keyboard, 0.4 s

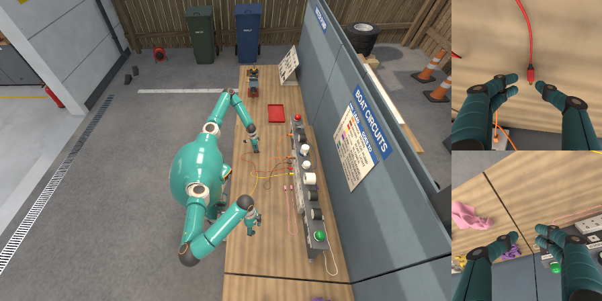R 72 1043 339, 20 97 -11, 42 1 91, 27, tips 0 -22 145, 12 21 146, -12 21 146. L 158 1341 1062, 21 98 -5, 2 5 100, 27, tips 0 23 145, 12 -22 146, -12 -22 147. Base. Camera 2197, -5 78 62, 100 7 0

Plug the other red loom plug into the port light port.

L> d3 f28 w5 q4 x13 thumb 0 -5 -1 index 0 4 -1 middle 0 4 -1
